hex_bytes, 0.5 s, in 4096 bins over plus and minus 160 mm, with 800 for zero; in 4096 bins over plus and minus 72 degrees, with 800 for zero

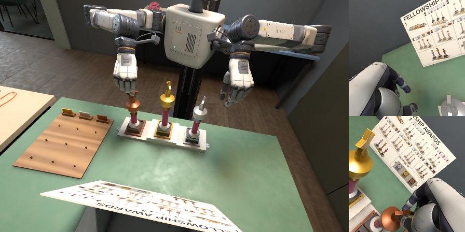R -113 400 525, 1 100 1, 13 1 -99, 0, tips 15 38 122, 16 56 123, 7 43 71, -10 40 62, -21 39 56. L 215 343 454, -8 100 1, -15 -3 99, 11, tips 15 -29 125, 16 -65 125, 7 -43 74, -10 -40 66, -21 -39 60. Base. Camera 1417, 8 69 72, 99 -12 0

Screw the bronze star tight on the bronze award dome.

7FA7FC8068027FBE49FFF8098507CE80E7B67CF8018027D280580C7C77F780E7DC800800800800800800E40800800800800800800800800800800800800800800800800800800
